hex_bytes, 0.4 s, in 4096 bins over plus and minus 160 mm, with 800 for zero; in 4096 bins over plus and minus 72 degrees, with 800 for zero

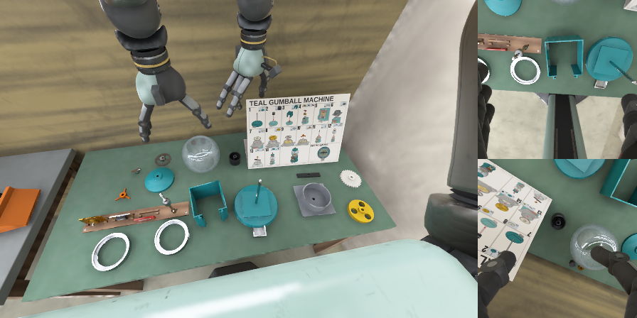R 34 322 471, 0 100 -1, -75 0 -66, 76, tips 0 -52 146, 23 101 130, 0 41 146, -23 101 130. L -154 305 331, 0 100 0, 99 0 17, 126, tips 0 76 145, 23 -74 147, 0 -74 147, -23 -74 147. Base. Camera 727, 0 80 60, 100 0 0

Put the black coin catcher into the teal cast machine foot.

4FE76DAE27FA80369C6118008507FF8008118078007FE8008008118077FE7FB7FF800800800000800800800800800800800800800800800800800800800
